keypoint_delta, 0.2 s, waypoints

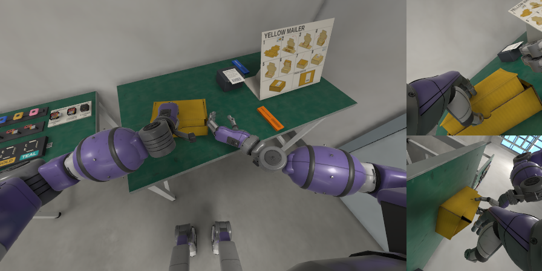R 69 404 317, -10 14 99, -100 0 -10, 43, tips 15 17 124, 21 76 126, 4 76 125, -12 76 122. L -109 429 329, -3 94 35, 8 35 -93, 46, tips 15 -19 124, 21 -79 126, 4 -80 125, -13 -75 122. Base. Head -4 59. Camera 1316, 0 86 52, 100 0 0

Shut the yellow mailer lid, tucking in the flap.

R500500500495500500504500500t500500500i500499500m500500500r500500500 L498517513508502429504525471t500509500i500492500m500492500r500489500 B500500500
